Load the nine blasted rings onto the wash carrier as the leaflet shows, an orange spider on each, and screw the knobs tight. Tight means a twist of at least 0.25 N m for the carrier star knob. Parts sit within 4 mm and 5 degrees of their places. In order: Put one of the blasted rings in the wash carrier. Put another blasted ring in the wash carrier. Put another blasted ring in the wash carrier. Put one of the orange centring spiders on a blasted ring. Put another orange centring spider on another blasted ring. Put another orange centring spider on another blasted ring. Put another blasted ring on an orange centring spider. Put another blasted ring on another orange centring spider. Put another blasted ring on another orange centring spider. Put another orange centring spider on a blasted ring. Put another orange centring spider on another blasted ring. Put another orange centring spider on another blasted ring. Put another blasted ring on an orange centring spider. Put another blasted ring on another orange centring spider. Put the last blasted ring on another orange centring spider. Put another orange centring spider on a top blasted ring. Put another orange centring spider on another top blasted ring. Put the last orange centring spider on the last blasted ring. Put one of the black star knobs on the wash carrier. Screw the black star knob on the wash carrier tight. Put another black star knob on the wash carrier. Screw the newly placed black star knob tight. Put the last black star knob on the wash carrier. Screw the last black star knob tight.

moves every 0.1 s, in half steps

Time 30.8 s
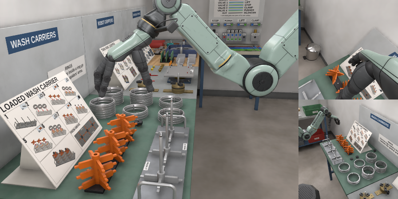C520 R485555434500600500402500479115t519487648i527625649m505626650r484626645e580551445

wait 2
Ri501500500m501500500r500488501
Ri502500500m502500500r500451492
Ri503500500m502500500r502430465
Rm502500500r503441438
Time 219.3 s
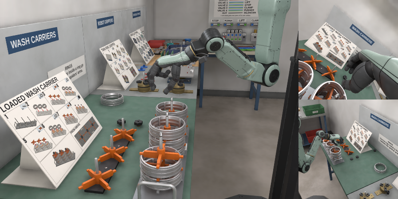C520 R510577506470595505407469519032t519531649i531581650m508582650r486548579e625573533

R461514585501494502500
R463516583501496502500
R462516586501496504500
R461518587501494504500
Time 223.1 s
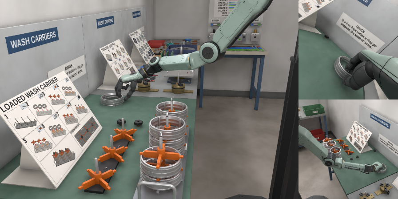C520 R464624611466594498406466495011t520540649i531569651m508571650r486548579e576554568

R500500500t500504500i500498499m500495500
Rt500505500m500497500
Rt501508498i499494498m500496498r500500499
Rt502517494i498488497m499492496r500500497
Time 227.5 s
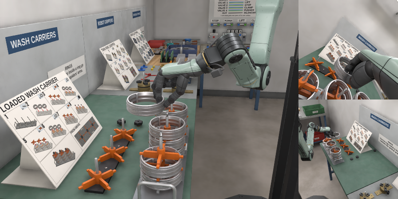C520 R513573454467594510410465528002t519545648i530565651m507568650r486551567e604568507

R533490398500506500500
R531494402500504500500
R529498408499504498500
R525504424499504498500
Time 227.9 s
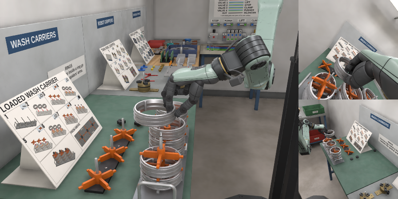C520 R520572432468594512412466532002t519545648i530565651m507568650r486551567e602562491

R518508441500504500500t503520493i497484493
R512512463
R508514481
R504510492
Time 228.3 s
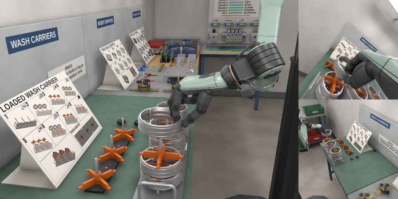C520 R523575423468594513412466533002t519545648i531564650m507567650r486551567e601559484

hold
hold
hold
hold
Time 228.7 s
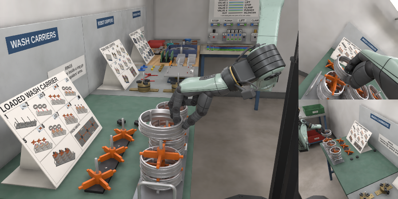C520 R523576422468594512412466533002t519545648i531564650m507567650r486551567e602559484

R498510501497504500500
R497524502496508498500t504522492
R497542502495510496500
R496556501495510496500
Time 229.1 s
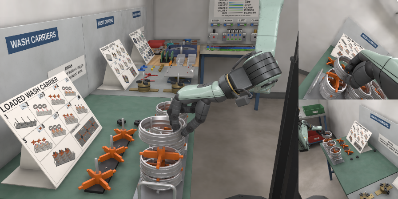C520 R522583422471595511413469540002t519545648i531564650m507567650r486551567e601559484

R498560501
R500550500
R501538502
R501526502
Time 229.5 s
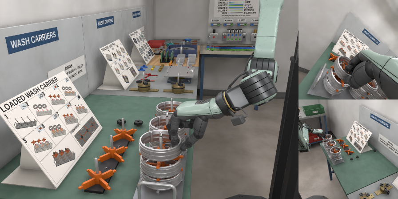C520 R522594423472595511414470541002t519545648i531564650m507567650r486551567e601559486

R501518502
R500514500
R500508500
R500504500
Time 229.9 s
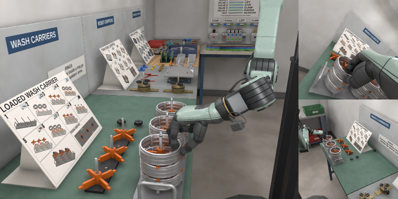C520 R522596423472595511414470541002t519545648i531564650m507567650r486551567e601560486

hold
hold
R500502500500500500500t502511497i498493497m500493497
Rt500499500i500499500m500499500
Ri500501500m500501500
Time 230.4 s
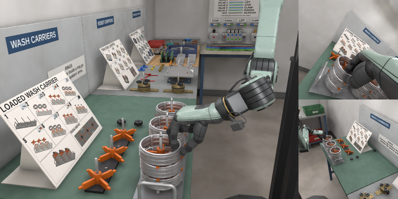C520 R522596422472595510414470541003t519544648i531565651m508568651r486551567e601560486

Rt500499500
Ri500500499m500501499
Rt500499500i500501500
R500500500t500495500i500505500m499504500r500500501
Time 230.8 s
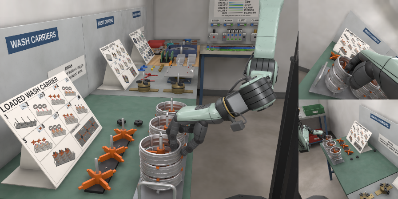C520 R522597422472595511414470541007t518542648i531567651m508570650r486551567e601560486

Rt501490500i501514500m500509499r500498506
Rt501489500i499512499m500509499r500497508
Rt501495500i499506499m501505500r500497508
R500498500t500500501m501500501r500499506
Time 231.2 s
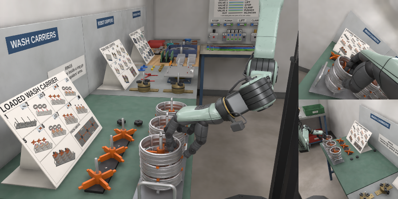C520 R522597422472595511414470541028t519532648i531579650m508579649r486548575e601560486

R501490502t500503500i500499500r500500504
R501480502t500502500m500499500r500501503
R500466500
R500454500r500500501
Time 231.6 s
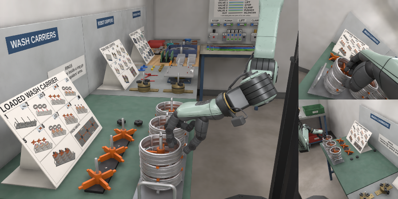C520 R522592423472595510414470541024t519534648i531578650m508578650r486549579e601560486

R500456500
R500464500
R498474501
R498484501
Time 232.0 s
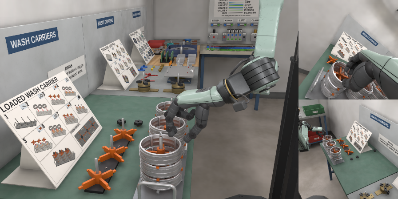C520 R522584423472595510414470541024t519534648i531578650m508578650r486548580e601559484

hold
hold
hold
Rt500499501i500502501m500499499
Rt500489502i499514503m499491493
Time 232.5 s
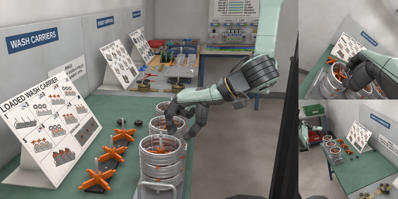C520 R522583423472595511414470541025t519534649i531578650m508577650r486548580e600559484

Rt500472503i495530503m498478473
Rt500462500i491539499m499477455
Rt500464497i492531496m499487457
Ri494517496m500497473
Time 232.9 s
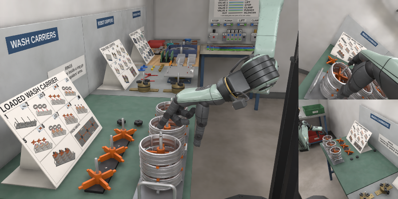C520 R522583423472595511414470541069t519497650i523618651m506552605r486548580e600559484

Rm501500490
Ri498502499m501499493
Rm501500494
R498494501t500507501i499497501
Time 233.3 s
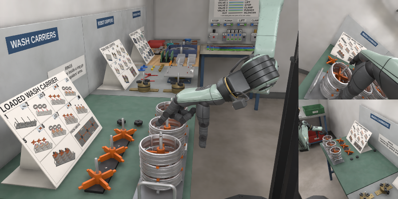C520 R522583423472595511414470541081t519487647i520623649m507552591r486548580e600559484

R494484502499498498500t500511501i499494501
R477476502495496496500t500513501i500491501
R448474507491490494500t500511500i500491500
R423478511487486492500t500510500
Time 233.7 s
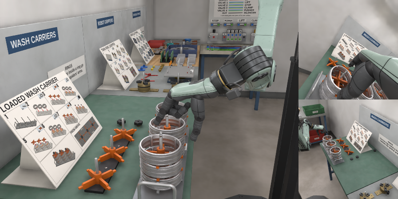C520 R516579423474596506412474539061t519501649i519611652m508553590r486548580e597558485

R408490514484484492500t500511500i500499498
R401502515481482492500t500511500i500497499
R399510516481480492500t500511500i500493500
R401520515481480492500t500510500i500490500
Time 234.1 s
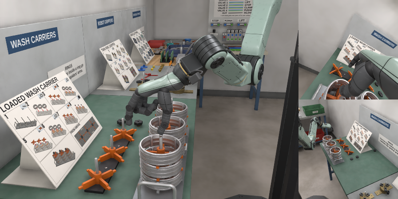C520 R496579426481598491405485529046t519514649i520606650m508553589r486548580e587557489

R404530515482482493500t500509500i500490500
R405538514482482493500t500501500i500490500
R410546513482484493500t500501500i500490500
R417556513482486493500t500502500i500495500
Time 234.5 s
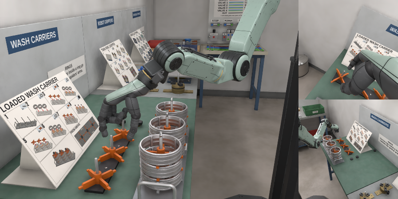C520 R475587428490597477402494517034t519520649i520593650m508553589r486548580e576554494

R426566511484486495500i500495500
R437574510488488497500t500501499i500496499
R453576508490492497500t501509499i501488498m500500498r500500498
R469572506492496499500t500499500i500499500m500500501r500500501
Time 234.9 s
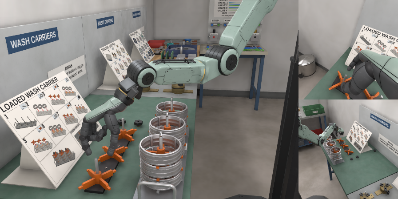C520 R461603429498595468400500508026t519524648i520586650m508553589r486548579e566548496

R485562504496498501500t500499500m500500501r500500501
R494546502r500500501
R498530501498500501500t500499500
R500516500
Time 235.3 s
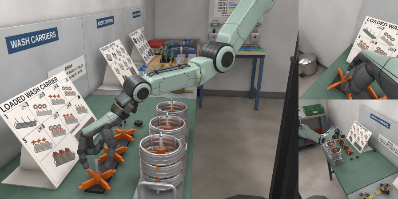C520 R459613430498594466400501507028t519524648i520588650m508552590r486548580e563546496

R500506500
hold
hold
hold
hold
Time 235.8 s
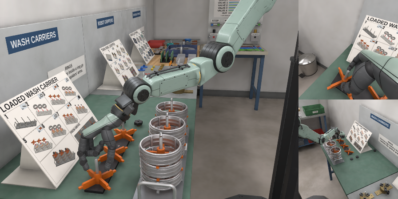C520 R459614430498594466400500507028t519523648i520588650m508552590r486548580e563546496

R500510500t500503501i500496500
R500520500t500505501i500494500
R500524500t500505500
R500522500t500506500i500494500
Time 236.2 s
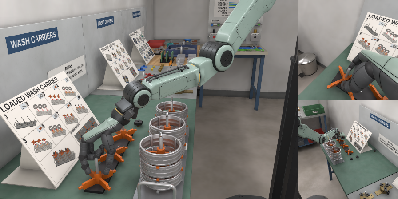C520 R459618430498594466400500507020t519528649i520583650m508552590r486548580e562545495

R501518502t500506500i500494500
R501512502i500494500
R500506500t500505500i501494500
Rt500505500i501494500
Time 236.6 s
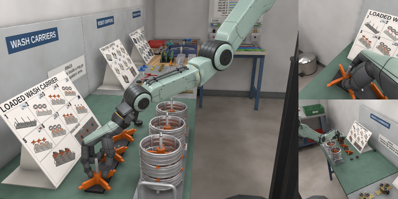C520 R459621430498594466400500507011t520534649i521576651m508552590r486548580e561544495

Rt500505500i501494500
Rt500503499i500497499
Rt501507498i501493498m500500498r500500498
Rt501512496i502488496m500499496r500500496
Rt501514496i502487496
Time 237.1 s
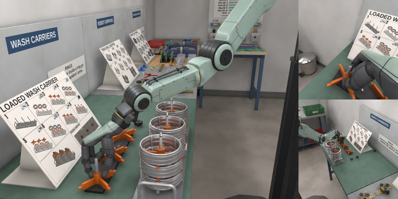C520 R459621430498594466400500507008t520536649i521574650m508552588r486548578e561544495

Rt501514496i502486495m500500496r500500496
Ri502486496m500500496r500500497
Rm500500496r500500497
R500498500m500500496r500501497
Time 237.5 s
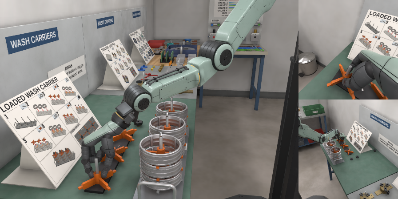C520 R459621430498594466400500507007t519536649i521573650m508552583r487548574e561544495

R500494500
R500486500m500500496r500501497
R500474500
R502460499m500500497r500501497
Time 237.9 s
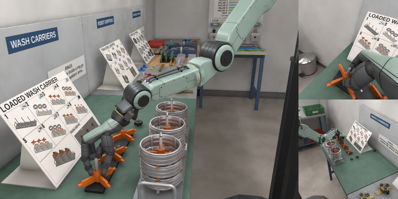C520 R459618430498594466400500507007t519536649i521573650m508552578r486550570e562545495

R502440499m500501498
R500424500
R500422500m500501499r500501499
R503430500500498500500
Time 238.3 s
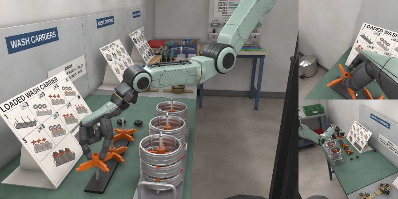C520 R459602430497594466400500507008t519536649i521573650m508553577r486551568e565548497

R520438500500490500500
R539440498502484499500
R560440500502476499500
R574442499499470498500
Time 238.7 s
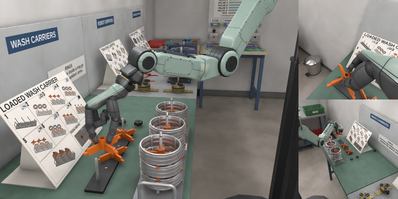C520 R467589429501594466400499496008t519536649i521573650m508554576r486551568e569552499

R583448497499466498500
R586452498500464497500
R586458498500464497500
R583462497500464497500
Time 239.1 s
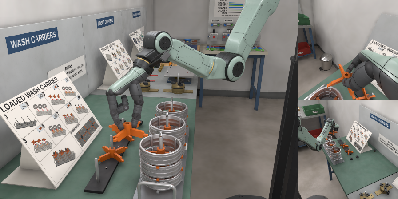C520 R486578429509594467404499471008t519536649i521573650m508554576r486551568e576558503

R583470497500464497500
R579476498500468497500
R564488499499474498500
R549502498499478498500
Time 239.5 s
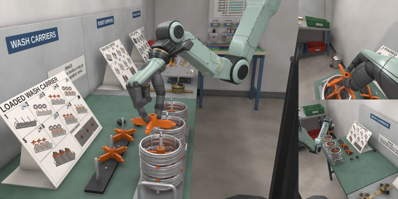C520 R503573429516594470413499450008t519536649i521573650m508554576r486551568e582561506

R530510497500486497500
R514512499500494497500t503513497
R506510501
hold
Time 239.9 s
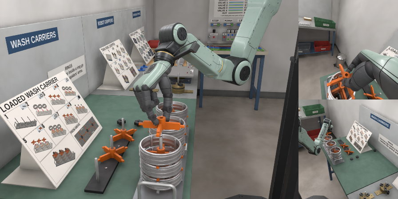C520 R508575428519594472417500444008t520536649i521573650m508554576r486551568e584562507

hold
hold
hold
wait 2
R498504501498494501500
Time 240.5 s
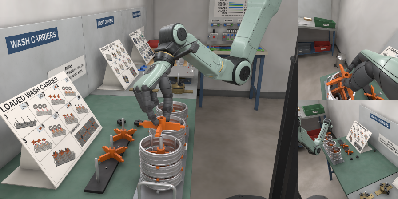C520 R508575428519594472417500444008t521536649i521573650m508554576r486551568e584562507

R497510502500490503500
R495514504500492503500
R498516501
R500520500
